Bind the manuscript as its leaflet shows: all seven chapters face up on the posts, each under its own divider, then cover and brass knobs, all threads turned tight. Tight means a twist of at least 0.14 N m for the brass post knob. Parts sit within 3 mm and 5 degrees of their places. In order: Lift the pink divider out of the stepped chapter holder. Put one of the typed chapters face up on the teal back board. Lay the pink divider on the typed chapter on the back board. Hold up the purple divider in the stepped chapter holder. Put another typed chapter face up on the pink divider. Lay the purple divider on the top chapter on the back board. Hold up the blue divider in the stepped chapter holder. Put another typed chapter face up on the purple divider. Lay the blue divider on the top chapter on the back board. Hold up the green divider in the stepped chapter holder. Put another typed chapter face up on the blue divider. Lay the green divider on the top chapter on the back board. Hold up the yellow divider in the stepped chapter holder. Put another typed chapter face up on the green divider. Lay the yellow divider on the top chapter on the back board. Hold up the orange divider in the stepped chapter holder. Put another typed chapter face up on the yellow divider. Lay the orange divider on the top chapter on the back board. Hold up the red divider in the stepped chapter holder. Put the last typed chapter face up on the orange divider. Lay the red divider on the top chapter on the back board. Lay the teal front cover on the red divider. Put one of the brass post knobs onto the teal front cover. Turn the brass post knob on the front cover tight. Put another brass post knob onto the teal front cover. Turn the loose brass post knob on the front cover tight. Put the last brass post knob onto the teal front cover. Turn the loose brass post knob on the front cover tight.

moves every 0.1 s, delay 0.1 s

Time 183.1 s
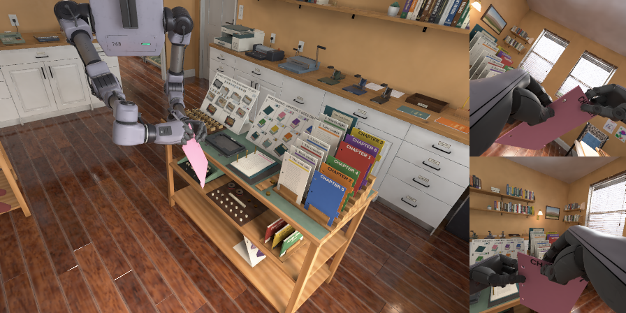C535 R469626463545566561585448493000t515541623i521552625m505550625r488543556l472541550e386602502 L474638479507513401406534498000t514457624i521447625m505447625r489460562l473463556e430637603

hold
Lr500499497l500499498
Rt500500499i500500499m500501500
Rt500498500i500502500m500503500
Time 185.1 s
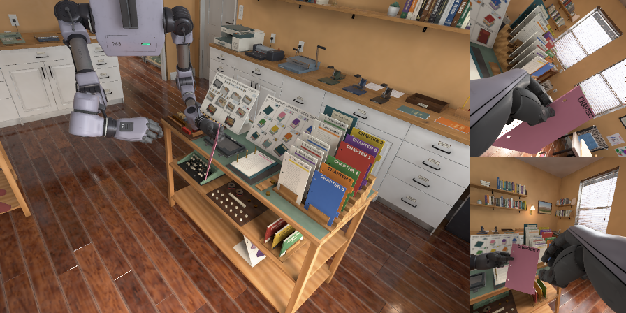C535 R438623455546570555588454484014t515533625i522562625m505561625r489540566l473538559e367616504 L495651506509502400403479491000t515457624i521447625m505447624r488457556l472460550e443633625

R434508493500506505500 L524516529494493521500
R435508494500507505500 L524516530494492521500
R436508494501507505500 L528518535493490524500
R436508494501506505500 L529521539493489526500
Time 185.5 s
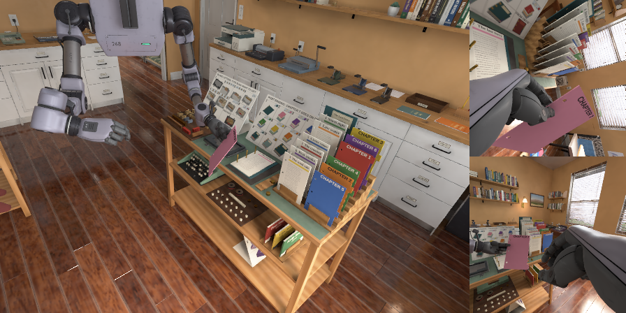C535 R411626452546573550589461476014t515533625i522562625m505561625r489540566l473538560e344623506 L506658519518498402416448486000t515457624i521447625m505447624r488457556l472460550e450629634

R437508494500506505500 L527520537494489524500
R436508494500507505500 L524518533495490521500
R435508493500507506500 L521517530495489520500
R435508493500507506500 L522518530495488520500
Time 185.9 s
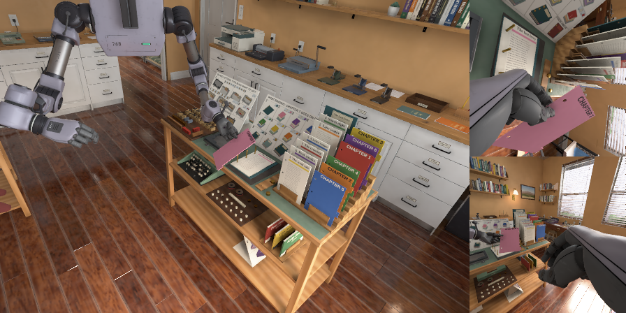C535 R385629450545576546588467467014t515533625i522562625m505561625r489540566l473538560e317622509 L518666534532498405440422481000t515457624i521447625m505447624r488457556l472460550e459622643

R435508494500506505500 L524522535494486522500
R436508494500506505500 L527525541494484525500
R436508494500507505500 L529527545494481527500
R437508494500507505500 L527528544494481526500
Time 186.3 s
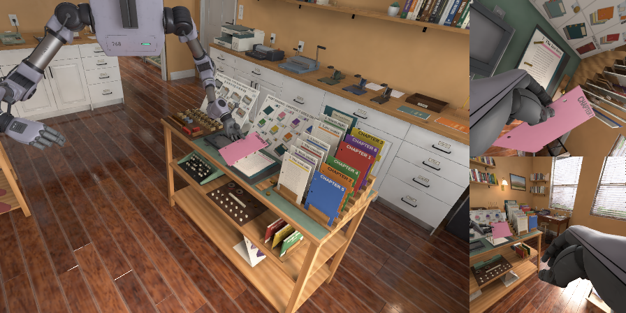C535 R357633448543580542587474458014t515533625i522562625m505561625r489540566l473538560e292611513 L529675549549504413472406480000t515457624i521447625m505447624r488457556l472460550e469614649

R436507494500507505500 L523527539495483522500
R437507494500507505500 L518525531497486518500
R442507494500506505500 L511524518498491511500
R450506494500505504500 L504522507499496504500
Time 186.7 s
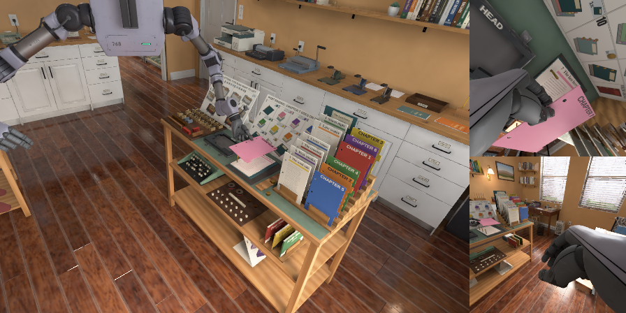C535 R330636446542583537584481449014t515533625i522562625m505561625r489540566l473538560e275596517 L540687565565518426509402484000t515457624i521447625m505447624r488457556l472460550e478607651

R460504496500504504500 L501517501
R472503498500503503500 L500509500
R486502499 L501503501
hold
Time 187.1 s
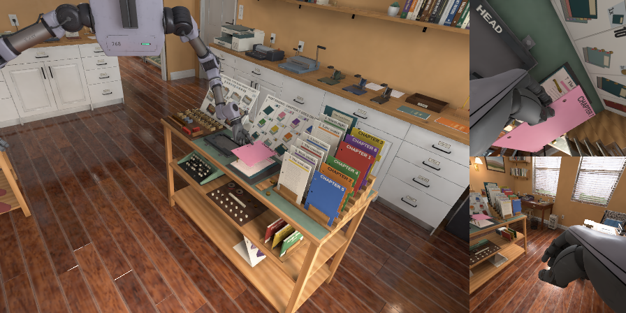C535 R313638444540585534581485444014t515533625i522562625m505561625r489540566l473538560e269588518 L541694567567520428513402485000t515457624i521447625m505447624r488457556l472460550e475612648

L500500500t507466481i498521489m500515491
hold
hold
L500501499501499500500
L500503499
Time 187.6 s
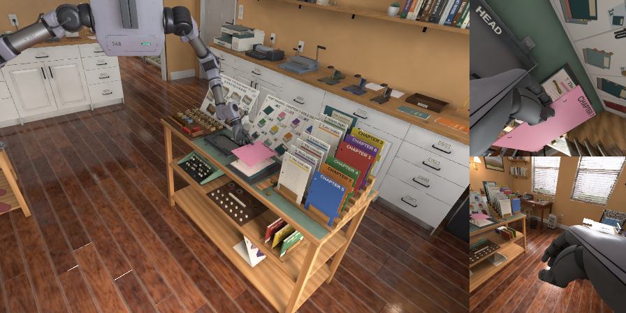C535 R312638444540585534581485444014t515533625i522562625m505561625r489540566l473538560e269588518 L541694567567520428513402485000t515457624i521447625m505447624r488457556l472460550e474612648

L499504499502498501500
L500505500503498501500
L500505499502498500500
L500506499502498500500
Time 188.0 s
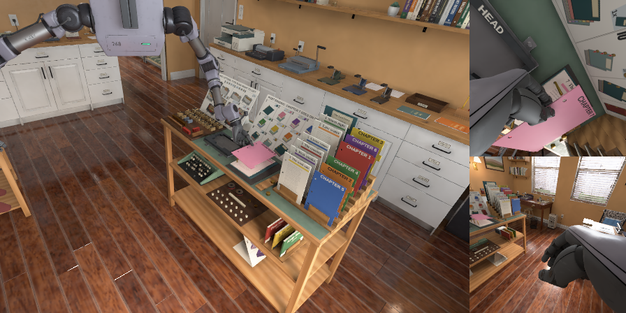C535 R312638444540585534581485444014t515533625i522562625m505561625r489540566l473538560e269588518 L541696567568523430514403483000t515457624i521447625m505447624r488457556l472460550e473614647

L500506500
L500505500501500501500
L500505501501500501500
L500505500501500501500
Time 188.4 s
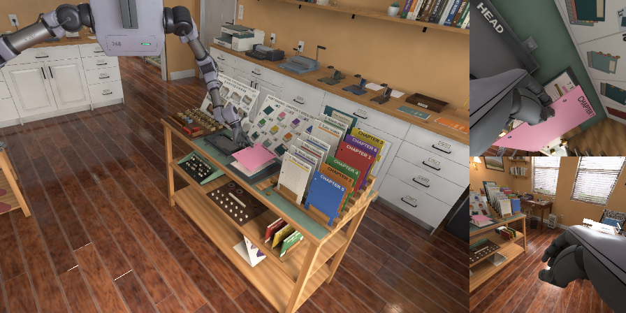C535 R312638444540585534581485444014t515533625i522562625m505561625r489540566l473538560e269588518 L541698567569524432515403481000t515457624i521447625m505447624r488457556l472460550e472616645

L500505499501500501500
L500505499501500501500
L500506500501500501500
L500506500501500501500
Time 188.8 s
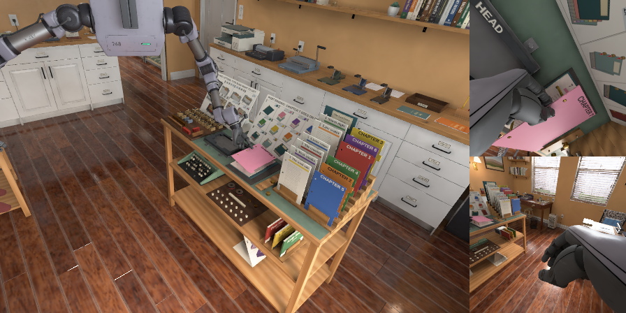C535 R312638444540585534581485444014t515533625i522562625m505561625r489540566l473538560e269588518 L541700567569526432516403480000t515457624i521447625m505447624r488457556l472460550e471618644

L501505500503500502500
L501504500505500505500
L501503499507500507500
L501503499508500508500
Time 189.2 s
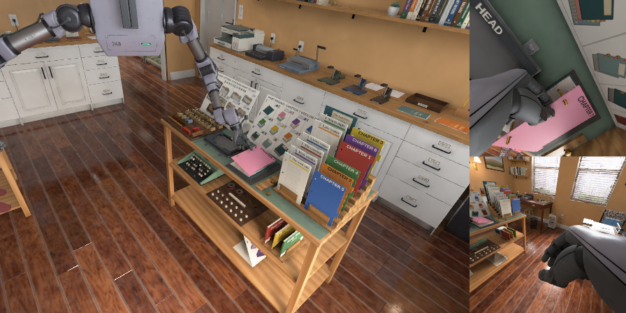C535 R312638444540585534581485444014t515533625i522562625m505561625r489540566l473538560e269588518 L541703567568531433520405475000t515457624i521447625m505447624r488457556l472460550e471619642

L501504499507500507500
L500503499506500506500
hold
hold
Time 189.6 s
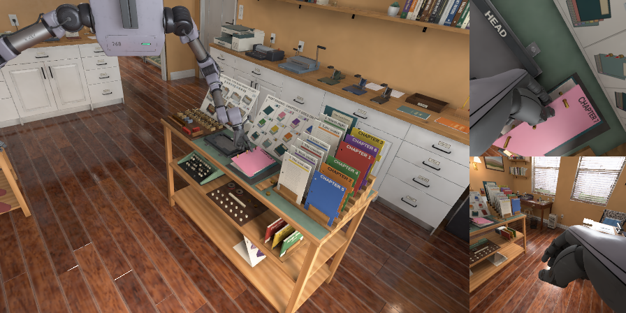C535 R312638444540585534581485444014t515533625i522562625m505561625r489540566l473538560e269588518 L541705567564544437529410466000t515457624i521447625m505447624r488457556l472460550e475618640

hold
L501501498
L503500496
L505500493500501500500
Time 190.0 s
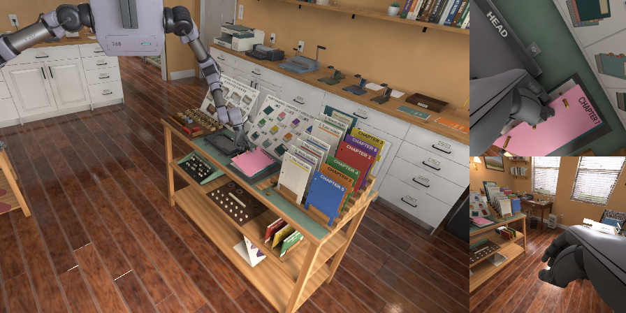C535 R312638444540585534581485444014t515533625i522562625m505561625r489540566l473538560e269588518 L541705567563545438529411465000t515457624i521447625m505447624r488457556l472460550e475618640

L506500491
L505500492500501500500
L503500494
hold
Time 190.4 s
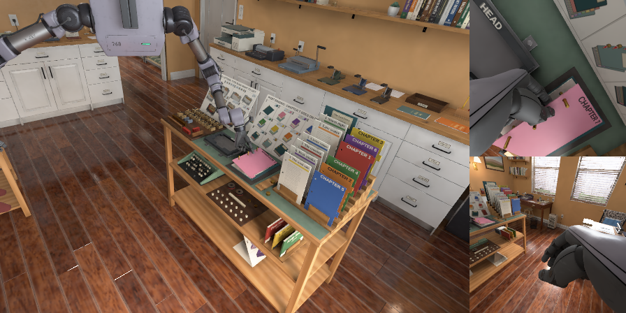C535 R312638444540585534581485444014t515533625i522562625m505561625r489540566l473538560e269588518 L543705564563545437529411465000t515456624i521447625m505447625r488457556l472460550e476620638

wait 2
L501500499t505474488i499517492m500512494
Lt502491497i500506498m500504498
Lt500501500i500499500m500500499
Lm500499500
Lt500501500
Li500500499m500500499
